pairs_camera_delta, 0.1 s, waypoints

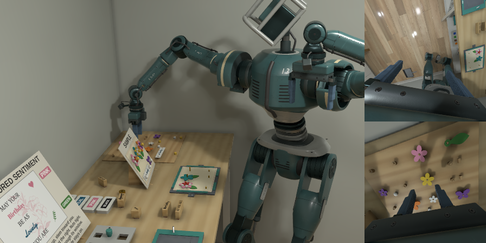R -214 62 2068, 3 94 33, 23 -33 92, 49. L 388 -58 1295, 4 94 33, -76 -18 62, 110. Base. Camera 790, -4 -94 -33

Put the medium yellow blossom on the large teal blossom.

R: position x=-11 y=+15 z=+22 rotation rx=+0.7 ry=-3.3 rz=-1.0 | L: position x=+0 y=+0 z=+0 | base forward=+0 left=+0 turn_left=+0.0
